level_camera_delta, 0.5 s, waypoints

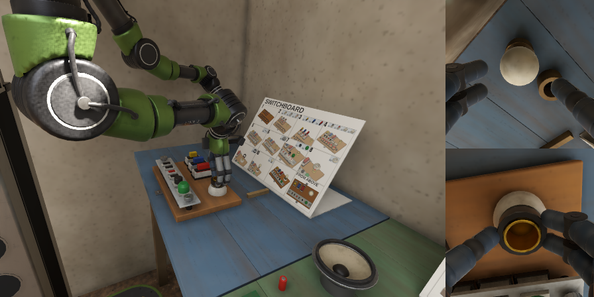R -5 340 623, 3 100 -3, 39 -4 -92, 35, tips 0 -26 144, 12 26 146, -12 26 146. L -9 300 1094, 0 100 0, 92 0 -40, 55, tips 0 37 146, 12 -35 146, -12 -36 147. Base. Camera 1226, 1 36 93, 100 -3 0

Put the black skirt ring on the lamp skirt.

R501500501501534499508t500496500i500505500m500505500 L501500500500500500499t500500500i500500500m500501500 B500500500
